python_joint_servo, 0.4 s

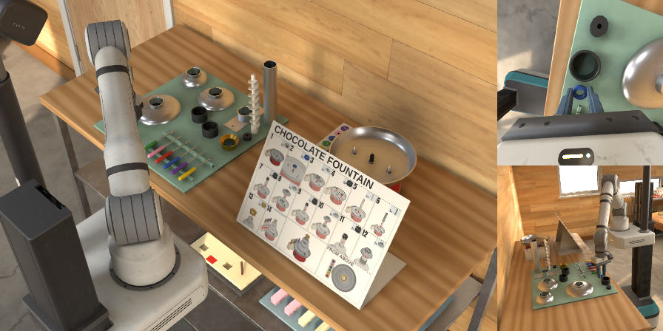R joints -57 50 92 0 37 127, 386 496 36, 1 1 -100, 94 35 1, 26. Torso joints 532. Base. Camera -452 -906 1384, 50 53 -68, 71 -71 -3
arm.servo_j([-0.991, 0.879, 1.598, -0.008, 0.649, 2.214])
arm.gripper.move(0.026)
torso.move(0.532)
base.move(0.000, 0.000, 0.000)

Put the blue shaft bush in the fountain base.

arm.servo_j([-0.884, 0.754, 1.715, -0.005, 0.658, 2.104])
arm.gripper.move(0.023)
